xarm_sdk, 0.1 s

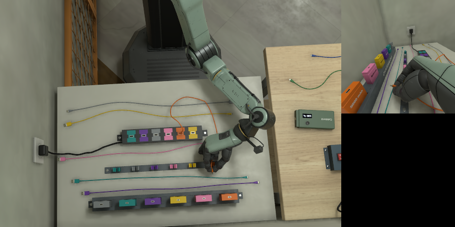R 650 108 901, 68 -16 -72, -18 -98 6, 0, tips 19 48 148, 22 66 150, 8 54 76, -15 58 105. Base. Camera 718 -51 2269, -20 1 -98, 5 100 0
arm.set_servo_cartesian([649.9, 107.8, 901.0, 175.6, -44.0, -7.2])
arm.set_gripper_position(0)
arm.move_thumb(19.2, 47.6, 147.5)
arm.move_index(21.9, 66.0, 149.7)
arm.move_middle(8.4, 54.3, 75.9)
arm.move_ring(-15.3, 57.8, 105.2)
base.move(0.0, 0.0, 0.0)

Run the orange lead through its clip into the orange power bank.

arm.move_thumb(20.9, 60.7, 142.9)
arm.move_index(24.1, 52.0, 144.6)
arm.move_middle(8.4, 53.4, 76.3)
arm.move_ring(-15.3, 58.9, 106.6)
base.move(0.1, 0.0, 0.0)
